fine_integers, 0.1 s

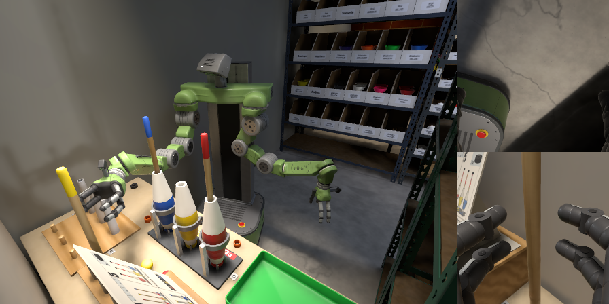R 874 -58 939, 91 41 -2, 41 -91 0, 44, tips 18 -30 147, 18 30 147, -18 30 147, -18 -30 147. L 187 561 513, 0 0 -100, 94 33 0, 126, tips 18 74 147, 18 -74 147, -18 -74 147, -18 74 147. Base. Camera 1194 445 1341, -84 -31 -45, -32 95 -5
87356,-5814,93875,-20083,-4337,-19669,4362,1838,-2984,14698,1842,2979,14650,-1842,2966,14676,-1842,-2968,14665,18695,56107,51288,18193,25554,-30,12610,1842,7400,14657,1842,-7407,14654,-1842,-7407,14654,-1842,7408,14653,0,0,0

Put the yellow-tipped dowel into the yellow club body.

89193,-4966,94636,-19950,-4386,-19727,3749,1838,-2621,14647,1842,2627,14600,-1842,2564,14626,-1842,-2567,14615,18710,56120,51279,18196,25557,-22,12610,1842,7401,14657,1842,-7408,14653,-1842,-7408,14653,-1842,7408,14653,1,-2,1
